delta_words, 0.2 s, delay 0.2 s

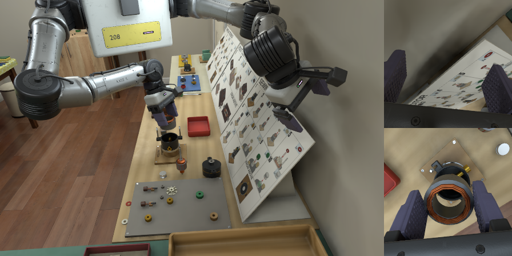R -109 451 795, 27 95 -14, -46 0 -89, 57. L 242 283 517, 60 79 13, -65 57 -50, 94. Base. Camera 1415, -3 53 85, 100 5 0

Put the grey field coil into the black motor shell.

R down 8 near 1 close 10 L right 0 B500500500
